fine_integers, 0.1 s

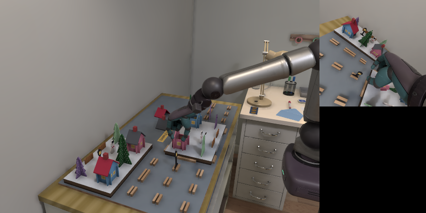R 552 235 141, 1 0 -100, 100 1 1, 16, tips 15 24 124, 15 67 124, 7 44 73, -10 40 65, -21 40 59. Base. Camera 282 1044 631, 36 -85 -39, -92 -39 0
55200,23545,14141,22006,22305,182,1571,1508,2447,12373,1543,6661,12447,650,4375,7349,-980,3990,6531,-2128,3951,5907,0,0,0

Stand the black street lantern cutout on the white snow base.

54935,25255,11346,22143,22251,-101,1706,1508,2247,12473,1543,6961,12547,648,4376,7429,-981,3993,6625,-2128,3951,6007,-2,-3,0
